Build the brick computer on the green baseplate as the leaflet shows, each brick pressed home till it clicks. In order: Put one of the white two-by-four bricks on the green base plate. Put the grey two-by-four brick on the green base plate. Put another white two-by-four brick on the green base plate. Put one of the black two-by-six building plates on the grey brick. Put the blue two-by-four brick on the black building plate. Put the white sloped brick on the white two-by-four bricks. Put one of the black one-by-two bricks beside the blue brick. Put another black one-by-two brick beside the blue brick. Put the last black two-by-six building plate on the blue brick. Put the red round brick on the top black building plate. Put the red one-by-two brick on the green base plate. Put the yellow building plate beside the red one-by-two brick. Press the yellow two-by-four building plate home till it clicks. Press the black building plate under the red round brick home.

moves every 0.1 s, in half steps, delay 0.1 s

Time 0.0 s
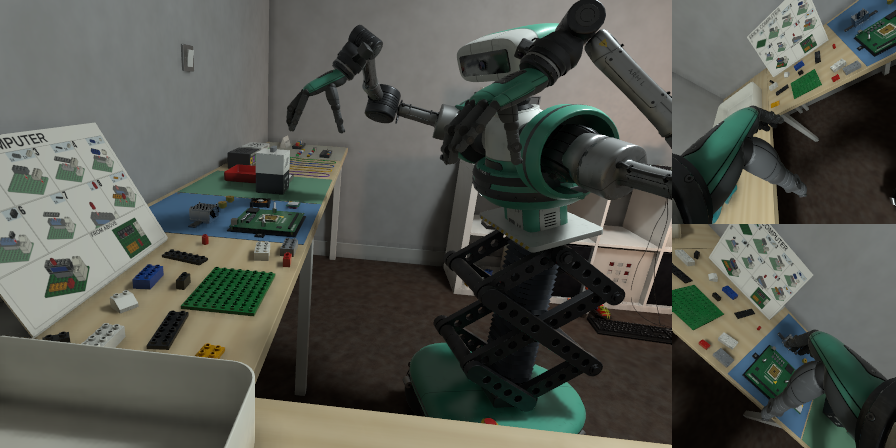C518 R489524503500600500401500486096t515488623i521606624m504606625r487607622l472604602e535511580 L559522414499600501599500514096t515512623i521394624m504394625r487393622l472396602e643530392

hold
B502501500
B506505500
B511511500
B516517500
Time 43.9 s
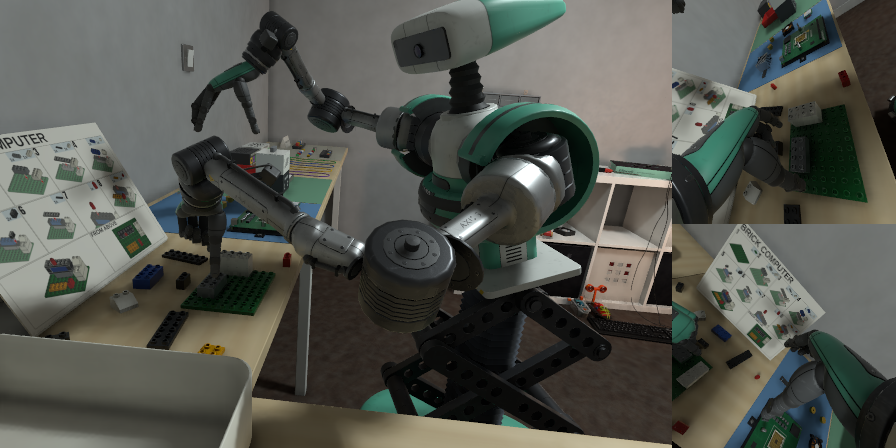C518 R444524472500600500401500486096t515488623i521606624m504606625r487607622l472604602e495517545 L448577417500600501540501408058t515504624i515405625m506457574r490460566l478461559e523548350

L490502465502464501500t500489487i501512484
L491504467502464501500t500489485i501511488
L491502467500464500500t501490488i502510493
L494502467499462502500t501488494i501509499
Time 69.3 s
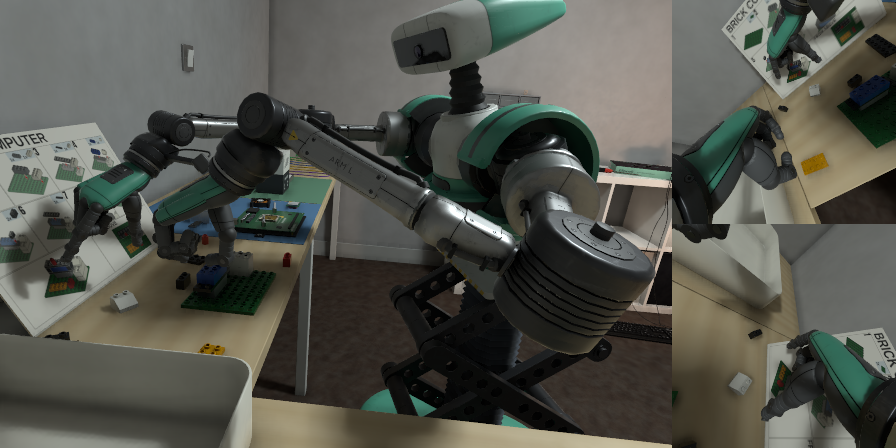C518 R412566403480598502451491413072t515488623i515605624m506544574r490540566l478539559e487525487 L458559371500600500600500491011t517472607i518434608m506457574r490460566l479461559e552536329

R518494505497512477500
R511496504498508483500
R508498502499504490500
hold
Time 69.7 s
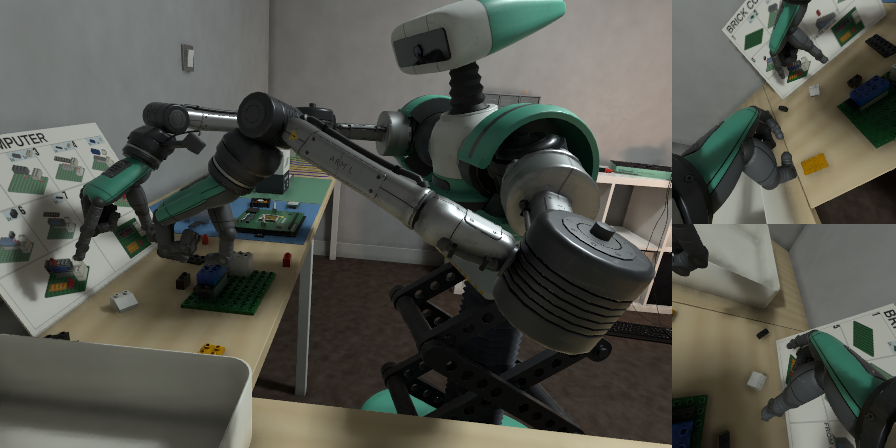C518 R416565404498600500441499419072t515488623i515605624m506544574r490540566l478539559e488524485 L458559371500600500600500491011t517472607i518434608m506457574r490460566l479461559e552536329

hold
hold
hold
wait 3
R500526500t500505502i500489502
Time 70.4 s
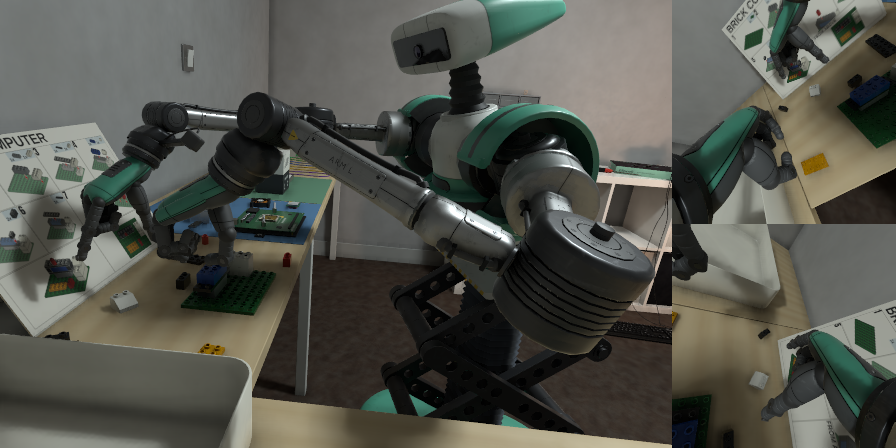C518 R417565404500600500441500419072t515488623i515605624m506544574r490540566l478539559e488524485 L458559371500600500600500491011t517472607i518434608m506457574r490460566l479461559e552536329

R500552500t500511502i500483502
R500560500t500511501i500484501
R500548500t500512500i500489500
R500528500t500510500i500489500
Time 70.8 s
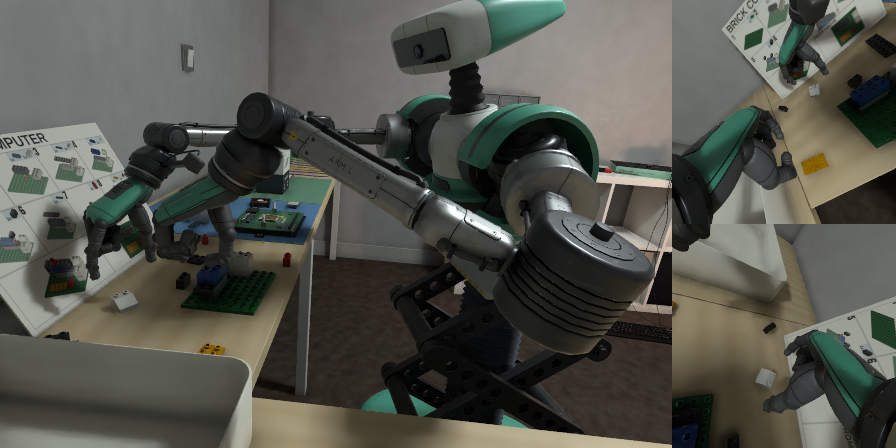C518 R416575404500600500441500419052t515499625i515588626m506544574r490540566l478539559e488528485 L458559371500600500600500491011t517472607i518434608m506457574r490460566l479461559e552536329

Rt500511500i500488500
Rt500511500i500494500
R502498501t500510500i500495500
Rt500498500i500498500
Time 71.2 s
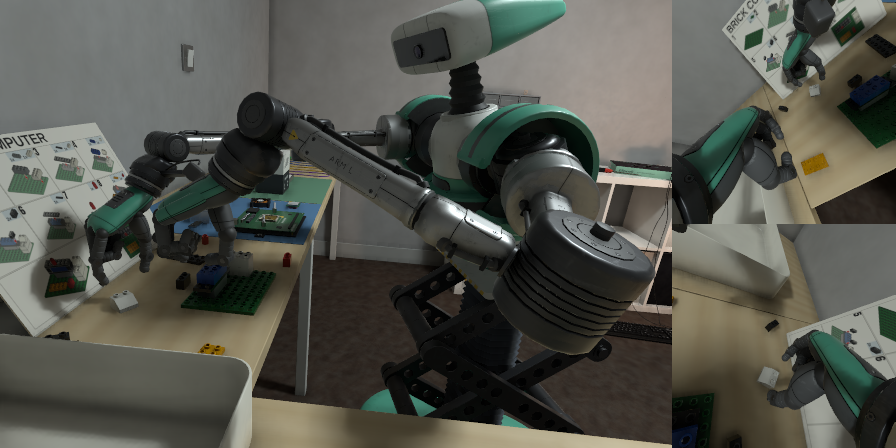C518 R416578404500600500441500419034t515512625i515577626m506544574r490540566l478539559e488530485 L458559371500600500600500491011t517472607i518434608m506457574r490460566l479461559e552536329

Rt500506499i501488498m500500499r500500499l501500499
Rt500501500i500499500m500499500r500501500l501500500
Rt500504500
R499500502t500503500m500500501
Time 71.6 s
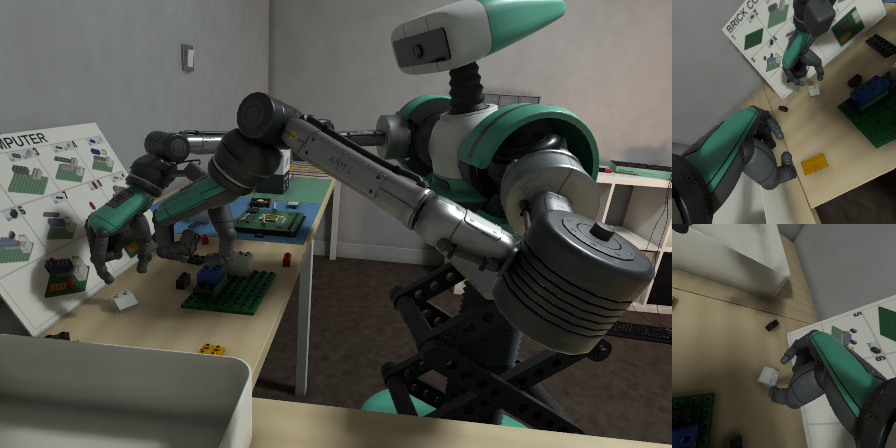C518 R417578404500600500441500419027t515516624i516572625m506543574r490540566l479539559e488530485 L458559371500600500600500491011t517472607i518434608m506457574r490460566l479461559e552536329

R498506503
R497516505500502500500
R497528505r500499500e502506501
R499538502e501512498
